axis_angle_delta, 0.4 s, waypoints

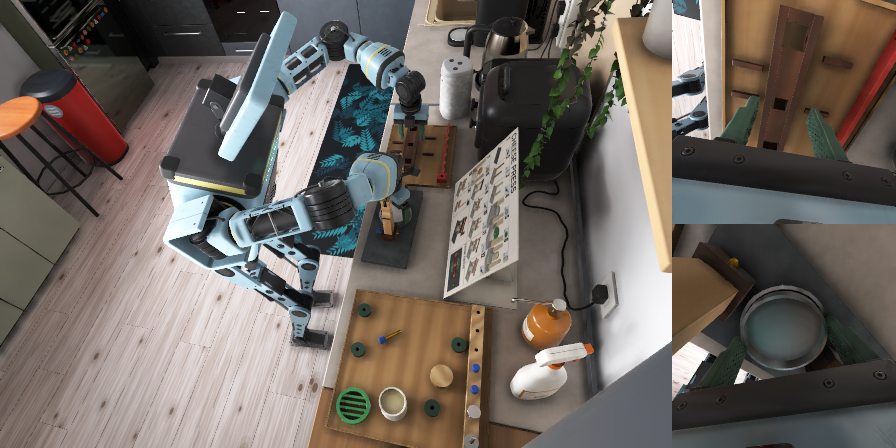R 478 10 942, 4 -2 -100, 72 -70 4, 93. L 526 307 975, 0 -1 -100, 99 -12 0, 57. Base. Camera 570 -783 2028, -21 55 -81, 98 12 -17

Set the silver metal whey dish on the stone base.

right position: 0.1 -0.1 -0.3; rotation: 0.23 0.97 -0.01 2.3; gripper: 8.8
left position: 0.0 0.0 0.0
